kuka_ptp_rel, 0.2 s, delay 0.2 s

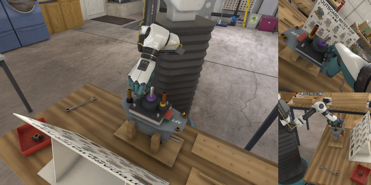R joints 7 8 109 -17 -88 40, 443 -338 192, 0 -1 -100, 74 -67 0, 7, tips 17 31 106, 19 63 108, 7 43 73, -9 40 65, -21 39 58. Torso joints 450. Base. Camera 891 -458 562, -77 18 -61, 21 98 1

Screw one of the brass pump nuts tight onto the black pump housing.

PTP_REL {A1 0.08, A2 0.21, A3 -0.01, A4 0.22, A5 -0.08, A6 0.05}
GRIP(2.7)
SET_thumb({thumb_x 0.0, thumb_y 5.8, thumb_z 0.0})
SET_index({index_x -1.1, index_y -5.2, index_z -0.1})
